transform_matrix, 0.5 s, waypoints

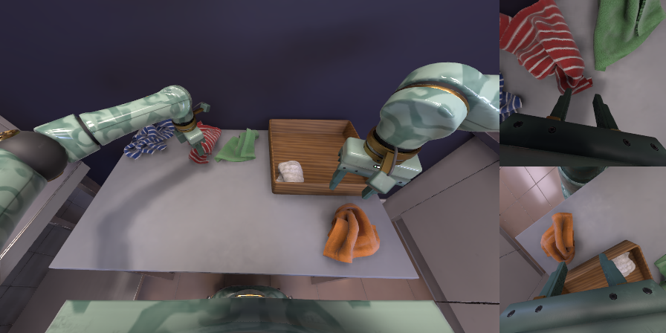R 346 -227 1009, -1 0 -100, 35 94 0, 60. L 591 196 888, 14 0 -99, -77 -63 -11, 40. Base. Head 0 52. Camera 153 0 1337, 62 0 -79, 0 -100 0
right matrix: -0.938 0.345 -0.008 0.346 0.345 0.939 -0.001 -0.227 0.007 -0.004 -1.000 1.009; gripper: 0.060
left matrix: 0.626 -0.767 0.142 0.591 -0.774 -0.633 -0.005 0.196 0.094 -0.107 -0.990 0.888; gripper: 0.040
base: 0.000 0.000 0.000
head: 0.000 0.908

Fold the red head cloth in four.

left matrix: 0.158 -0.982 0.099 0.594 -0.987 -0.158 0.007 0.193 0.009 -0.099 -0.995 0.836; gripper: 0.037
head: 0.002 0.907
